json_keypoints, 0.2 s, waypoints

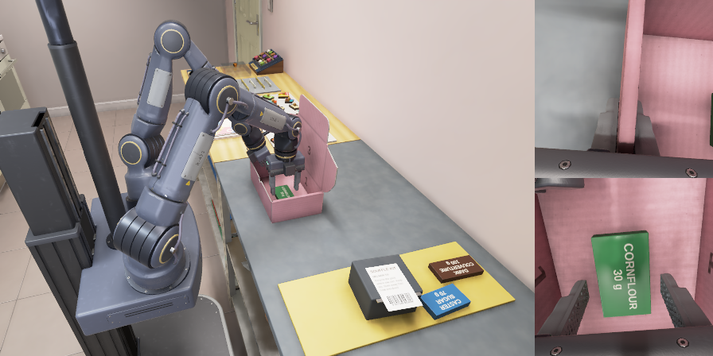R 469 38 40, 1 0 -100, 100 0 1, 69. L 471 176 22, 41 -1 -91, -2 -100 0, 10. Base. Camera 135 -818 708, 25 79 -56, 95 -31 0
{"right": {"points": [467.7, 37.4, 160.0, 424.3, 37.7, 39.7, 513.2, 37.7, 40.4]}, "left": {"points": [421.0, 176.6, 131.0, 470.3, 160.9, 21.7, 470.8, 190.5, 21.7]}, "base": [0.0, 0.0, 0.000]}

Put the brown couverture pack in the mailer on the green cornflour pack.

{"right": {"points": [467.5, 35.3, 213.1, 424.0, 35.9, 92.8, 512.9, 35.2, 93.5]}, "left": {"points": [417.7, 178.1, 117.6, 471.0, 162.8, 10.2, 471.3, 191.9, 10.1]}, "base": [0.1, 0.0, 0.000]}
